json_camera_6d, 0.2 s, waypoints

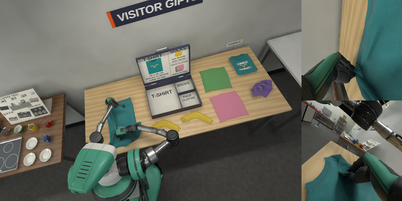R -290 318 1527, -34 52 78, -94 -14 -32, 0, tips 13 37 125, 22 49 125, 4 51 126, -12 48 122, -28 49 109. L -404 44 1698, -50 51 70, 1 82 -58, 0, tips 14 -40 124, 21 -52 126, 4 -43 124, -13 -47 121, -27 -49 109. Base. Camera 2270, -16 -46 -87
{"right": {"position": [-0.290, 0.318, 1.527], "rotation": [0.053, 0.841, -0.538, -0.938, -0.143, -0.316], "gripper": 0.000, "thumb": [0.013, 0.037, 0.125], "index": [0.022, 0.049, 0.125], "middle": [0.004, 0.051, 0.126], "ring": [-0.012, 0.048, 0.122], "little": [-0.028, 0.049, 0.109]}, "left": {"position": [-0.404, 0.044, 1.698], "rotation": [0.868, 0.277, 0.412, 0.014, 0.816, -0.578], "gripper": 0.000, "thumb": [0.014, -0.040, 0.124], "index": [0.021, -0.052, 0.126], "middle": [0.004, -0.043, 0.124], "ring": [-0.013, -0.047, 0.121], "little": [-0.027, -0.049, 0.109]}, "base": [0.000, 0.000, 0.000]}

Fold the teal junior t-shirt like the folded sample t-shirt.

{"right": {"position": [-0.288, 0.320, 1.526], "rotation": [0.105, 0.846, -0.523, -0.932, -0.099, -0.348], "gripper": 0.000, "thumb": [0.020, 0.073, 0.108], "index": [0.019, 0.030, 0.116], "middle": [0.005, 0.041, 0.120], "ring": [-0.012, 0.047, 0.122], "little": [-0.028, 0.049, 0.109]}, "left": {"position": [-0.404, 0.044, 1.698], "rotation": [0.873, 0.265, 0.409, 0.021, 0.818, -0.575], "gripper": 0.000, "thumb": [0.019, -0.069, 0.109], "index": [0.019, -0.033, 0.118], "middle": [0.005, -0.038, 0.121], "ring": [-0.013, -0.047, 0.121], "little": [-0.027, -0.050, 0.109]}, "base": [0.000, 0.000, 0.000]}
